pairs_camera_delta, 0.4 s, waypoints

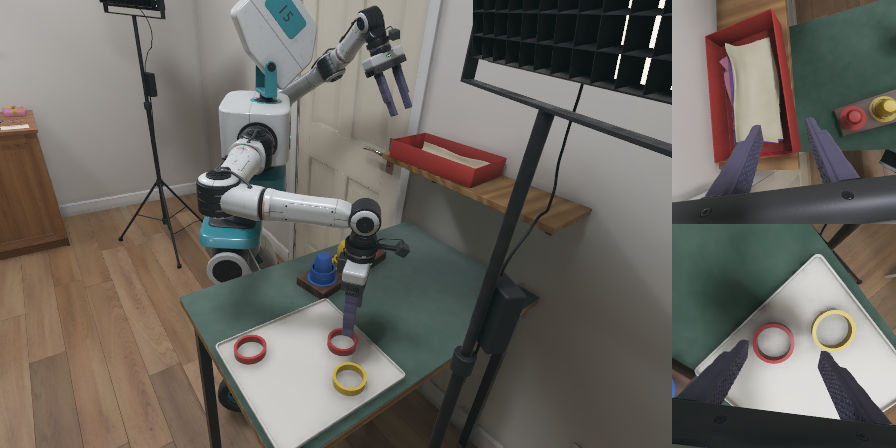R 38 211 881, -8 87 49, -24 46 -86, 90. L 196 -352 1162, 39 87 32, -75 50 -45, 55. Base. Camera 723, 8 -87 -48

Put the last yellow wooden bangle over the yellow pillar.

R: position x=-3 y=+64 z=-50 rotation rx=-0.7 ry=+2.5 rz=+1.3 | L: position x=+0 y=+0 z=+0 | base forward=+0 left=+0 turn_left=+0.0
